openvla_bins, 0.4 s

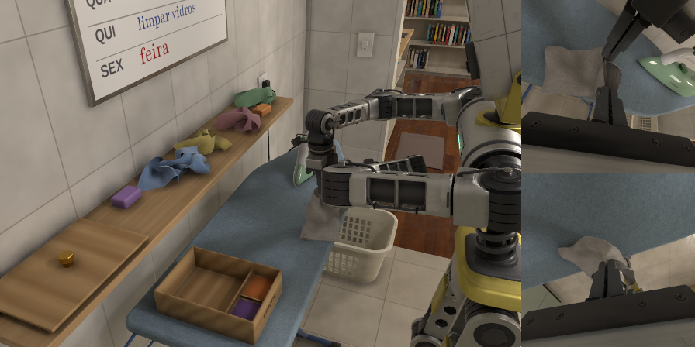R 180 44 1247, 11 88 47, 49 -46 74, 2. L 257 57 1234, -63 32 71, 33 -71 62, 2. Base. Camera 1653, -2 -87 -50

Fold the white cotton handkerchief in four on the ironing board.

125 137 119 131 166 150 8 123 138 118 154 109 98 8 128 128 128
